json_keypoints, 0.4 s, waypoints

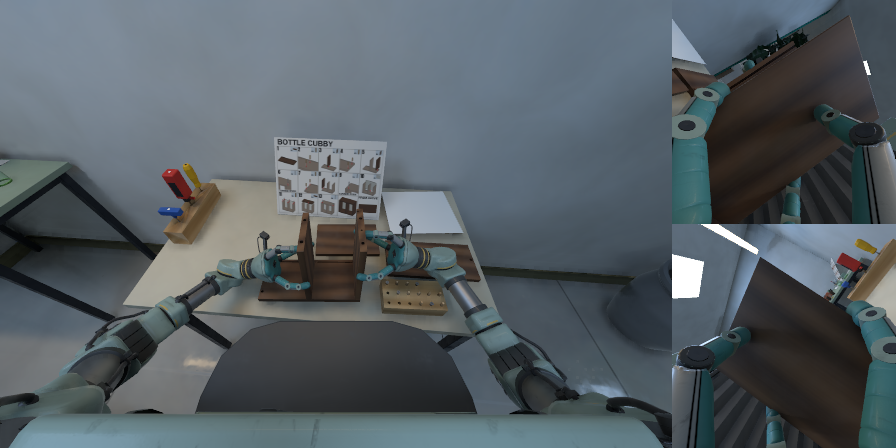R 444 -70 204, 2 96 29, -4 29 -96, 123, tips 0 -49 151, 76 29 144, -74 25 146. L 435 90 158, 1 -95 30, 4 30 95, 110, tips 0 45 151, 69 -27 148, -66 -23 148. Base. Head 0 49. Camera 105 0 686, 66 0 -76, 0 -100 0
{"right": {"points": [441.5, -185.1, 168.6, 446.8, -91.3, 271.8, 440.7, -49.5, 135.6], "thumb": [0.0, -48.7, 150.6], "index": [76.2, 28.9, 144.2], "middle": [-73.6, 25.0, 145.7]}, "left": {"points": [433.7, 204.1, 121.5, 437.6, 109.2, 219.5, 432.4, 70.0, 95.7], "thumb": [0.0, 44.9, 151.2], "index": [69.0, -27.3, 147.8], "middle": [-66.1, -23.0, 148.2]}, "base": [0.0, 0.0, 0.000], "head": [0.001, 0.851]}

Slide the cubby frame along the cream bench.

{"right": {"points": [448.1, -180.5, 212.0, 481.0, -85.8, 303.5, 441.2, -46.8, 189.3], "thumb": [0.0, -38.3, 149.9], "index": [16.6, 9.8, 145.6], "middle": [-14.3, 8.3, 145.4]}, "left": {"points": [428.6, 207.9, 172.3, 456.9, 108.6, 256.0, 420.9, 76.8, 151.9], "thumb": [0.0, 28.4, 149.0], "index": [9.9, -5.8, 144.1], "middle": [-4.0, -2.5, 138.8]}, "base": [0.0, -0.1, 0.000]}
